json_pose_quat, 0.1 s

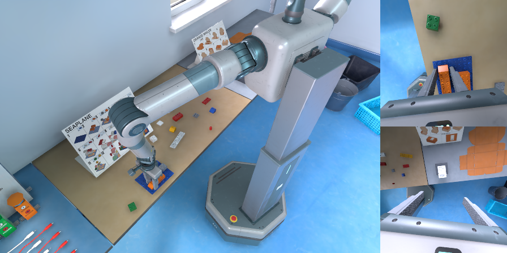R 414 -437 550, 0 0 -100, 0 -100 0, 128. L 168 609 25, 0 0 -100, 97 24 0, 41. Base. Camera -468 846 1168, 54 -40 -74, -59 -80 0
{"right": {"position": [0.414, -0.437, 0.550], "rotation": [0.000, -1.000, 0.001, 0.001], "gripper": 0.128}, "left": {"position": [0.168, 0.609, 0.025], "rotation": [0.000, -0.618, -0.786, 0.000], "gripper": 0.041}, "base": [0.000, 0.000, 0.000]}

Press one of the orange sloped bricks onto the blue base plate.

{"right": {"position": [0.414, -0.438, 0.550], "rotation": [0.001, -1.000, 0.001, 0.000]}, "left": {"position": [0.167, 0.609, 0.027]}}
